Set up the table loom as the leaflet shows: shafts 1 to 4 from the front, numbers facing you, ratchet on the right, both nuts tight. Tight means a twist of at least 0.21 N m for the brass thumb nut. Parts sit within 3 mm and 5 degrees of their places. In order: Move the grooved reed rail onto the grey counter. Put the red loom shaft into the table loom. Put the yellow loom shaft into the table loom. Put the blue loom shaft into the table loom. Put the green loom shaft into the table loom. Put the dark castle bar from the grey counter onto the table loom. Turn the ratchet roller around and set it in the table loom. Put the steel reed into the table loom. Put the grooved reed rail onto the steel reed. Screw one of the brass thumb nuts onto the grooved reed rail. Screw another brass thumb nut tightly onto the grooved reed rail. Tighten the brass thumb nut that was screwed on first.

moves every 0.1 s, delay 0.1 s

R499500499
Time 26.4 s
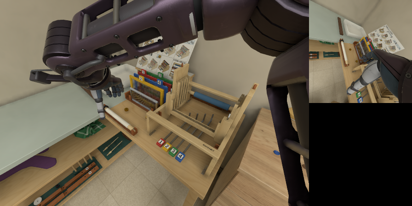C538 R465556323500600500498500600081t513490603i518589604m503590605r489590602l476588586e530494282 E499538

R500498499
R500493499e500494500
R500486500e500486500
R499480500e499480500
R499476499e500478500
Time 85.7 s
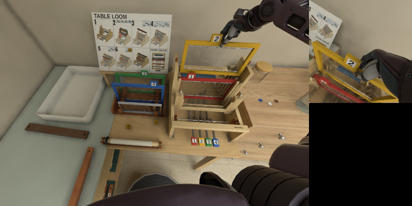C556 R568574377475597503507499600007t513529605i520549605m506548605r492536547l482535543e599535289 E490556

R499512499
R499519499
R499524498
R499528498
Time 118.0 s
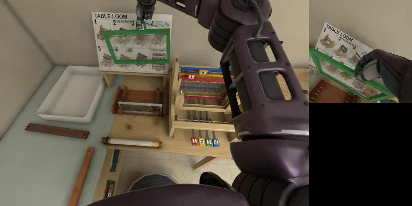C556 R483561393474596502508500600007t513528605i520548605m505548605r491535548l482535543e539529319 E490556

R517448496500500501500
R534463495
R550480493500500502500e546492493
R559493492500500503500e556499491
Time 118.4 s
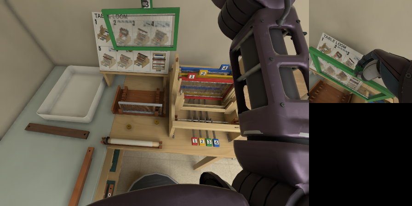C556 R493543392473596502508500600007t513528605i520548605m505548605r491535547l482535543e542521316 E490556

R560498492500500503500e556503487
R558500491500500503500
R557499491500500503500
R557499491500500503500
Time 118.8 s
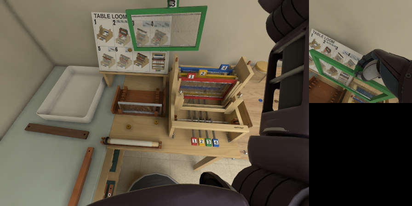C556 R516543389468595503508500600007t513528605i520548605m505548605r491535547l482535543e563521312 E490556

R559499492500500503500
R559500492
R559501492500500502500e531508481
R557502492500500502500e527507482
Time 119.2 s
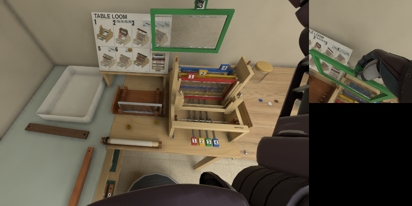C556 R540543386465594503508500600007t513528605i520548605m505548605r491535547l482535543e579526305 E490556

R557503492500500502500e523507484
R553505493
R548505494
R539505495
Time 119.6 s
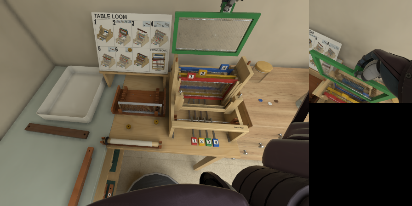C556 R563545384463593503508500600007t513528605i520548605m505548605r491535547l482535543e589529299 E490556

R531505496500500500500
R521504497
R513502498
R507500498
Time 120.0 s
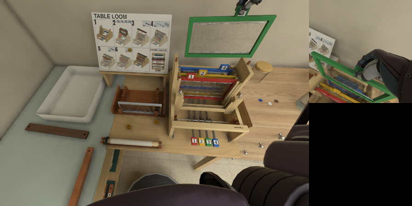C556 R575547383462593503508500600007t513528605i520548605m505548605r491535547l482535543e592531296 E490556

R503499498
hold
hold
R499499498
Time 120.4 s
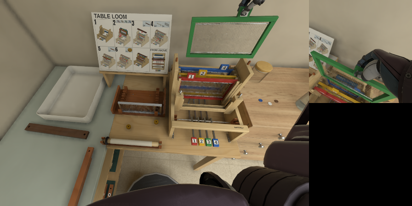C556 R577547383463593503508500600007t513528605i520548605m505548605r491535547l482535543e592531296 E490556

Rt500517494i499494498m499490495r500501499
hold
R495502499501499500500
R488509499502498500500
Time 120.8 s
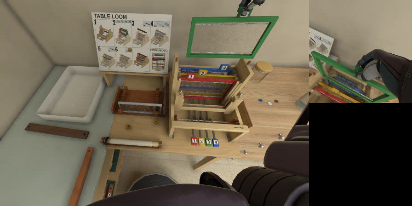C556 R577548383463593503508500600007t512529605i520549605m504548605r491536547l482535543e593532296 E490556

R484518499502497500500
R486527499502497500500
R492530499
R497529498
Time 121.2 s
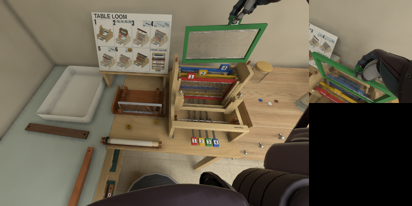C556 R572556383463593504504498600007t512529605i520549605m504548605r491536547l482535543e595535295 E490556

R498522498
R499514498e503503497
R498508499
R499504499
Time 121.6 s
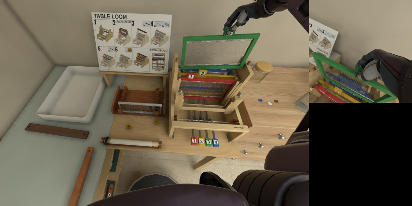C556 R571565383463593504504497600007t512529605i520549605m504548605r491536547l482535543e597539293 E490556

hold
Ri498493498m501489494
hold
hold
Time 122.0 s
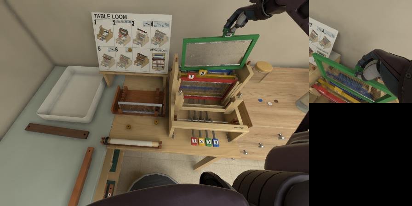C556 R572566383463593504504497600007t512528605i520549605m505548605r491536547l482535543e597540293 E490556

R499499498501500501500m499490495
R499499498502499502500
R499499498502499503500
hold
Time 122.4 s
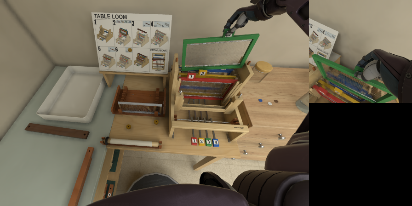C556 R572566383461592505504496600007t512528605i519548605m507547605r491536547l482535543e597540293 E490556

R499499499501500502500
R499498499
hold
hold
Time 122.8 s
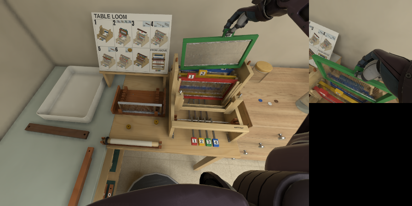C556 R572566383459591506504495600007t512528605i519548605m507547605r491536547l482535543e598541292 E490556

hold
R495501499499501500500
R492503499
R493508499499501500500
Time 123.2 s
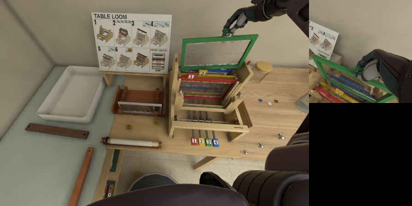C556 R571567384459591506504496600007t512528605i519548605m507547605r491536547l482535543e597541292 E490556

R497511499
R499514499
R499514498t502517494m498490495
R499514498
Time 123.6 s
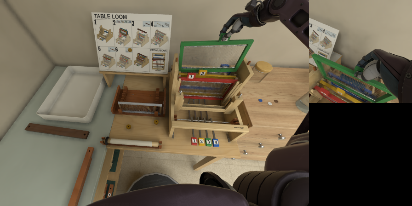C556 R570572384459591505505496600007t512528605i519548605m507547605r491536547l482535543e598542292 E490556

R499512498
R499507499
hold
hold
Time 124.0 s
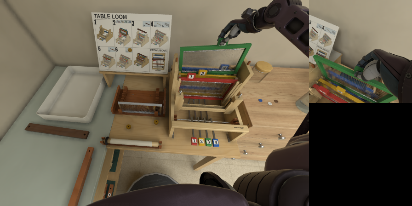C556 R570576384459591505505496600007t512528605i519548605m506547605r491536547l482535543e598544292 E490556

hold
R503508498501500503500
R507518498501500506500
R510525498501500508500
R510527498501499507500
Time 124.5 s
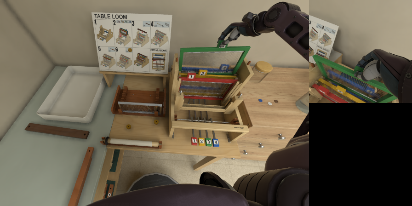C556 R571580384455589506505496600007t512528605i519548605m506547605r491536547l482535543e599546291 E490556

R506531498501499505500
R502534499
R499536499
R499536499e496511504
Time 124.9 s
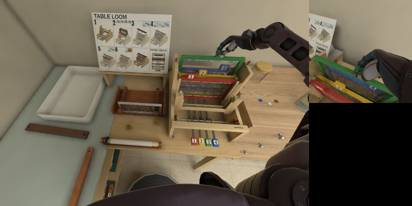C556 R574592384448585506504495600007t512528605i519548605m506547605r491536547l482535543e599552291 E490556

R499536499
R499534499
R499528498
R499520498
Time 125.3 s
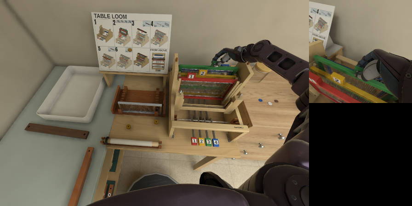C556 R574607384449586506504496600007t512528605i519548605m506547605r491536547l482535543e597557292 E490556

R499514498t503517494
R499509499
R499504499
hold
